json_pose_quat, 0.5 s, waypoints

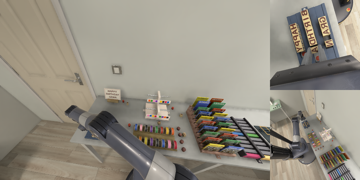R 335 512 36, -1 -40 -92, -100 3 0, 21. Base. Camera 25 164 729, 76 7 -65, 10 -100 0
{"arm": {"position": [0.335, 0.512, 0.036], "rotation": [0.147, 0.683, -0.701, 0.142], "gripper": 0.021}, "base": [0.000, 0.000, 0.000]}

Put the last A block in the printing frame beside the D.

{"arm": {"position": [0.334, 0.511, 0.033], "rotation": [0.148, 0.683, -0.702, 0.141], "gripper": 0.031}}
